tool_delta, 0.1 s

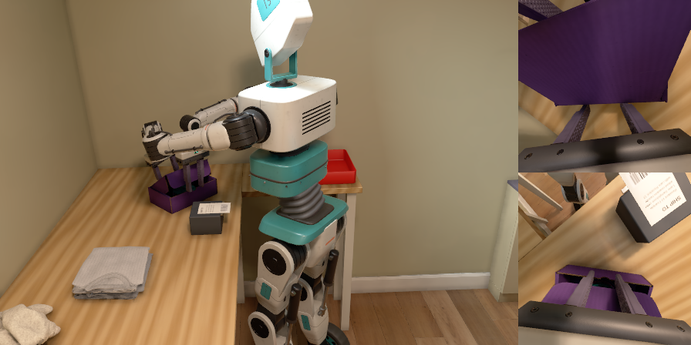R -282 792 1657, -2 100 3, -70 0 -71, 49. L -404 816 1772, 11 96 26, -70 26 -67, 70. Base. Camera 873, -1 41 91, 100 4 0

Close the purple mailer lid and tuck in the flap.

R501501506500500500501 L499498490502504499460 B500500500
